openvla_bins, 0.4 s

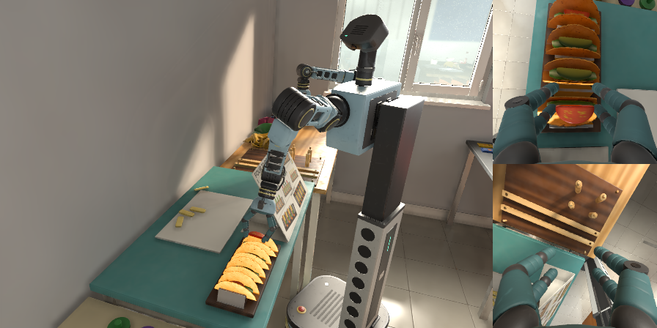R 284 -259 1725, -1 91 41, 100 -2 7, 53, tips 19 -35 131, 19 35 131, -19 35 131, -19 -35 131. L 34 244 1130, -25 97 -2, -95 -24 22, 46, tips 19 32 131, 19 -30 131, -19 -36 131, -19 37 131. Base. Camera 1629, 1 -91 -42

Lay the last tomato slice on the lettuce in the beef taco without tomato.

128 128 128 128 128 128 122 128 128 128 128 128 128 128 128 128 128 128 128 127 140 134 128 128 128 104 128 128 128 128 128 128 128 128 128 128 128 128 128 128 128
